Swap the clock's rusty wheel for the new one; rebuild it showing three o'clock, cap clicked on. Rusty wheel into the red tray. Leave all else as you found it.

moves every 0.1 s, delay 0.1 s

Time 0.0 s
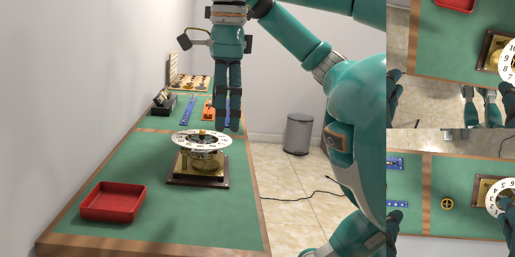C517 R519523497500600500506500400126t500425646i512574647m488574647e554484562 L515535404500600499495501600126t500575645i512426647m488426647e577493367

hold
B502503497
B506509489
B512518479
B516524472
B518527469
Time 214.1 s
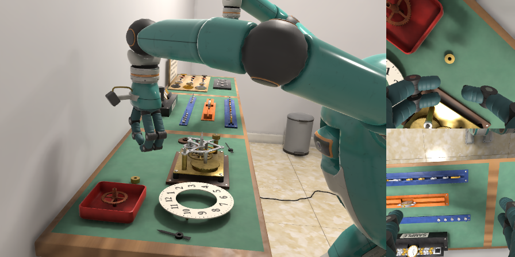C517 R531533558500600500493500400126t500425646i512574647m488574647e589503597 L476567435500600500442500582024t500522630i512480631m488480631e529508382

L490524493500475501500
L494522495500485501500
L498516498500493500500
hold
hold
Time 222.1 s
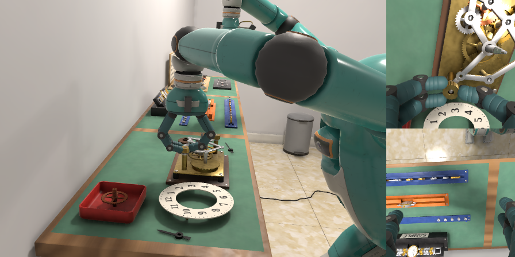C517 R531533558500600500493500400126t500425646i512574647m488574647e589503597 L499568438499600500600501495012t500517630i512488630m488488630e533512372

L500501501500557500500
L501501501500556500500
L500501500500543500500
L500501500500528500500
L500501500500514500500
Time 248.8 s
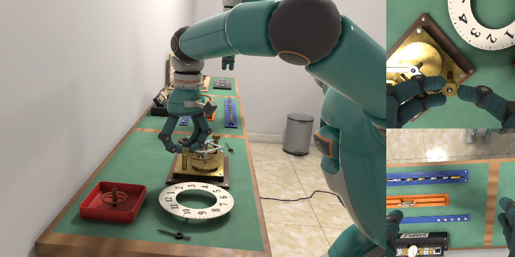C517 R531533558500600500493500400126t500425646i512574647m488574647e589503597 L499568438500600500420500441013t500517630i512486631m488487631e537499375

L499500500500549500500t500497499e498505499
L499500500500553501500
L500500500500554501500t500497499i500504498m500502499
L500500500500555500500m500503499
L500500500500555500500e498505499
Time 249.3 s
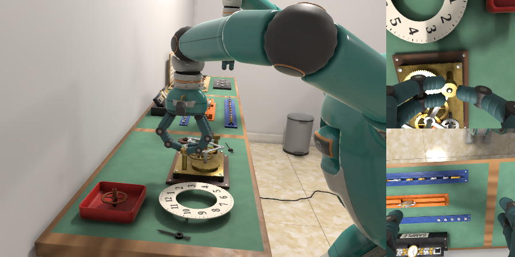C517 R531533558499600500493500400126t500425646i512574647m488574647e589503597 L499568438500600500405500530012t500515629i512486631m488487630e535503374

L500500500500555500500
L500501500500555501500t500497498i500505497
L500501500500554501500m500503498
L500500500500554500500e499504499
L500500500500555500500
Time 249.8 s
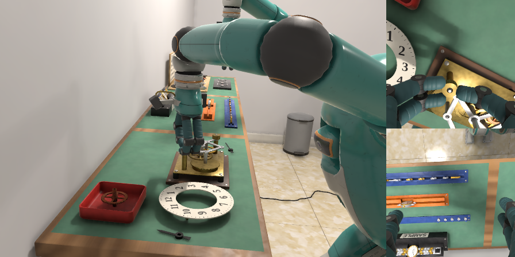C517 R531533558499600500493500400126t500425646i512574647m488574647e589503597 L499569438500600500477500597011t500515629i512486631m488487630e534507373

L500500501501555500500
L500500501501555500500
L500500500500555501500e499504499
L500500501500555501500
L500500501500554500500
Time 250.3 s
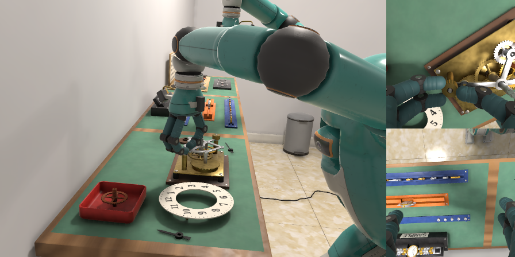C517 R531533558499600500493500400126t500425646i512574647m488574647e589503597 L500569438500600500573501569012t500515629i512486631m488487630e533510372

L500500500500554500500e499506498
L500500500500555500500
L500500501500555500500e499503500
L500501501500555500500
L500501501501555500500
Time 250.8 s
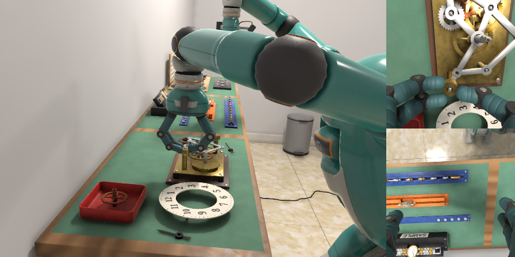C517 R531533558500600500493500400126t500425646i512574647m488574647e589503597 L499568438500600500596500473011t500515628i512485631m488489630e533513371

L500501502500553500500
L501501502500541500500t500496500i500508497m500499501
L501501502500527500500e500500500
L502501502500514500500
hold
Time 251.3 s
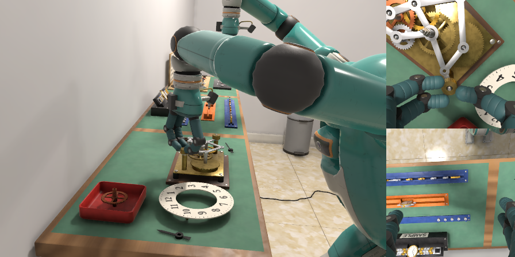C517 R531533558500600500493500400126t500425646i512574647m488574647e589503597 L499568438500600500553500415010t500515629i512485631m488491629e532515371

hold
Lt500498499i500507497m500498501
Lt500499500i500502499m500499500
Lt500501500i500499500
Lt500502500i500498500m500497500
Lt500504500i500496500m500496500
Lt500505500i500495500m500494501
Lt500512501i500489499m500481502
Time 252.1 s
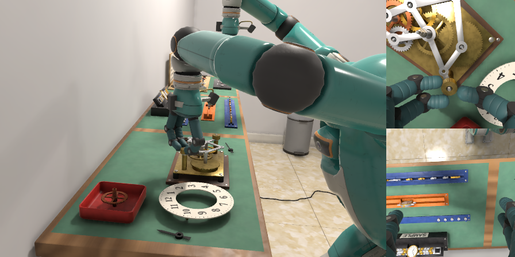C517 R531533558500600500493500400126t500425646i512574647m488574647e589503597 L499569437500600500552500414014t500517629i512482632m488491627e532515371

Lt500511502m500476503
hold
Lm500494501
Lt500501499m500501500
Lm500503500
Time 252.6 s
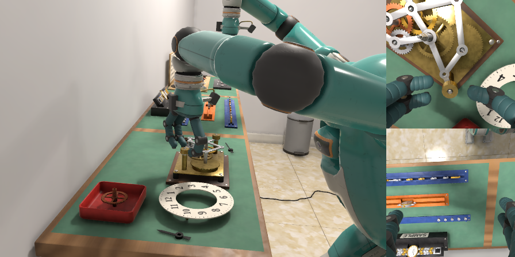C517 R531533558500600500493500400126t500425646i512574647m488574647e589503597 L499569438500600500552500414042t500529630i512472631m488469630e532515371

L500499500
L500493500
L501487498500499500500
L505486492500491500500
L510488484500481500500
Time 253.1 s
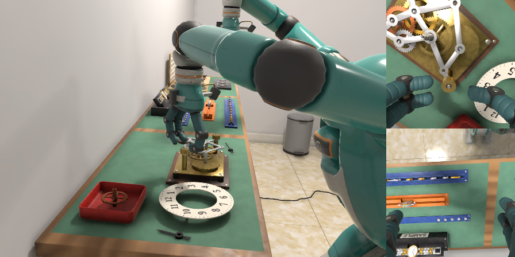C517 R531533558500600500493500400126t500425646i512574647m488574647e589503597 L500565437500600500554500416041t500529629i512472631m488472630e533514371

L517495474500470499500
L522502466500461499500
L525509462500457500500e530498465
L525513462500456500500e533497467
L524516464500458499500
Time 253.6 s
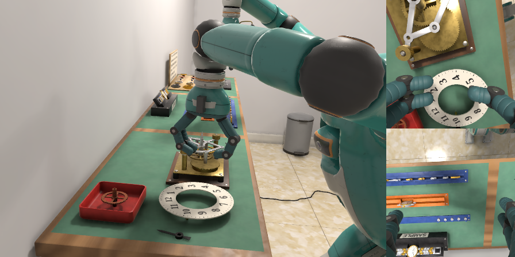C517 R531533558499600500493500400126t500425646i512574647m488574647e589503597 L511565421499600500594501467041t500529629i512472631m488472630e544512357

L521518469500463499500
L515519478500474499500
L508516487500485499500
L503509495500493500500
hold
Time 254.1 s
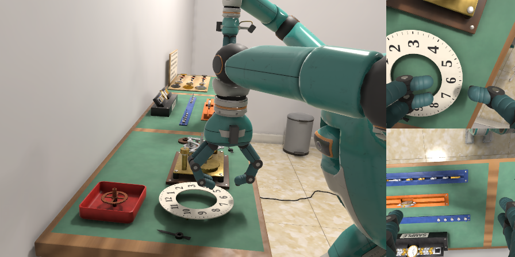C517 R531533558500600500493500400126t500425646i512574647m488574647e589503597 L519575408500600500599500517041t500529629i512472631m488472630e558514345

L500500500
hold
L500501500
L500509500500501500500
L500516500
L500516500
L500511500
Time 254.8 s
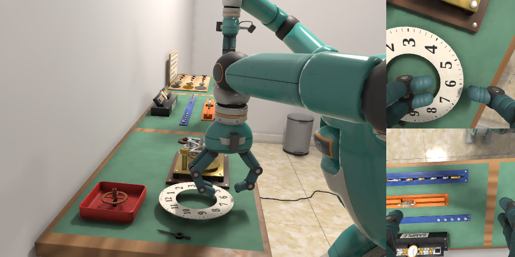C517 R531533558500600500493500400126t500425646i512574647m488574647e589503597 L519578408500600500599500517041t500529629i512472631m488472630e558515344

L500506500
hold
hold
hold
Lt500495500i500505500m500505500
hold
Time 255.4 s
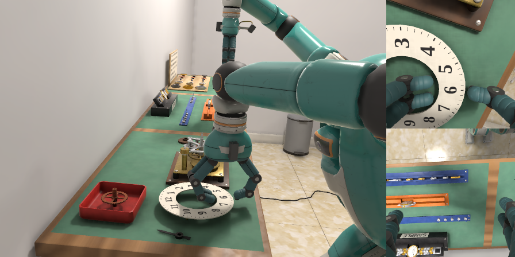C517 R531533558500600500493500400126t500425646i512574647m488574647e589503597 L519581408500600500599500517040t500529629i512472631m488472630e557516344

Li500505500m500505500
Lt500498500i500505500m500505500
Lt500498500i500505500m500505500
Lt500503500i500502500m500499500
Lt500500499i500501499m500500499
Lt500498498i500501499m500501499
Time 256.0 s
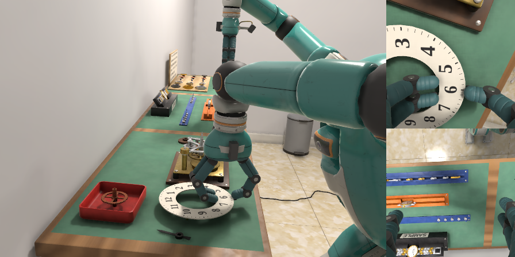C517 R531533558500600500493500400126t500425646i512574647m488574647e589503597 L519581408500600500599500517030t500525630i512478631m488478631e557516344

L500498500i500502499m500502499
L500494500t500497500m500503500
L500486501i500503499m500503500
L500475504500501500500t500497500i500504499m500504499
L500466512499503500500e493488509
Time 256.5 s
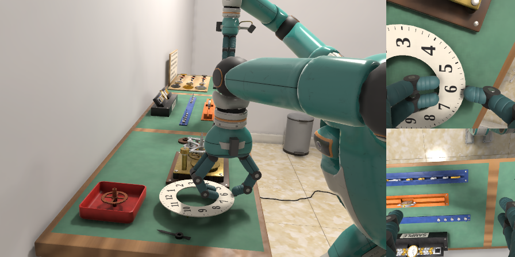C517 R531533558500600500493500400126t500425646i512574647m488574647e589503597 L519578408500600500599500517028t500524629i512479630m488479631e557515344

L501461524499504500500t500496498i500504499m500504498e484485517
L503462538500506500500t500495498m500505498e475485526
L504467550500508500500i500505498e468484535
L504475556500510500500e465485544
L504482560500511500500e466487548
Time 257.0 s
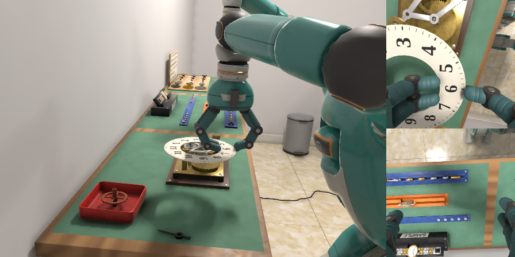C517 R531533558500600500493500400126t500425646i512574647m488574647e589503597 L520559424500600499600500507028t500524630i512480631m488479630e547508355

L504492554500509500500e472491545
L504500544500507500500e479495538
L503509528500505500500
L501517511
L500519501
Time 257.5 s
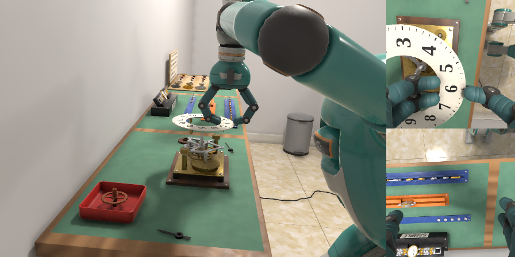C517 R531533558500600500493500400126t500425646i512574647m488574647e589503597 L523556450500600498600500491028t500524630i512480631m488480630e533504377

L500515499
L500509500
L500504500
hold
hold
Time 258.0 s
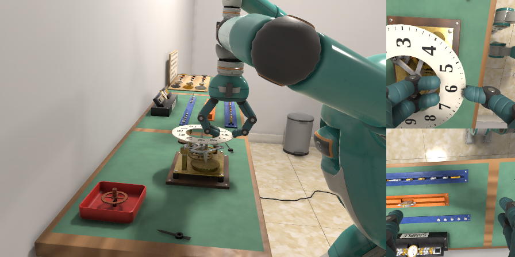C517 R531533558500600500493500400126t500425646i512574647m488574647e589503597 L522563450500600499600500491028t500524630i512480631m488480630e532507377

L499501500501500499500
L499504500
L499507500
L500508500
L500506501
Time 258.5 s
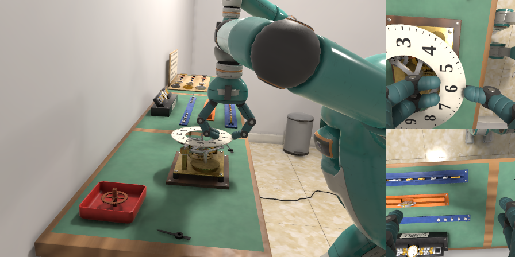C517 R531533558500600500493500400126t500425646i512574647m488574647e589503597 L522564450501600500600499491028t500524630i512480631m488480630e532508377

L500502500
hold
hold
L500500500t500496498i500503499m500504498
L500500500500500499500t500499500i500501500m500501500
Lt500501500i500499500m500499500
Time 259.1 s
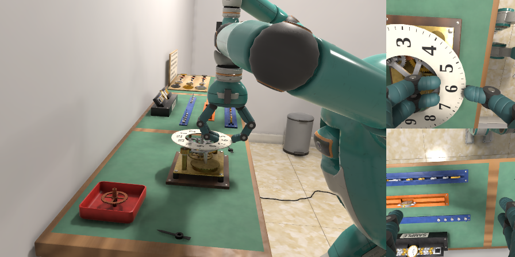C517 R531533558500600500493500400126t500425646i512574647m488574647e589503597 L522566450501600500600499491028t500525630i512480631m488480630e532509377

L500500500500500500500t500502500i500498500m500498500
Lt500504500i500496500m500496500
Lt500505500i500495500m500495500
Li500494500m500494500
Lt500501500m500496500
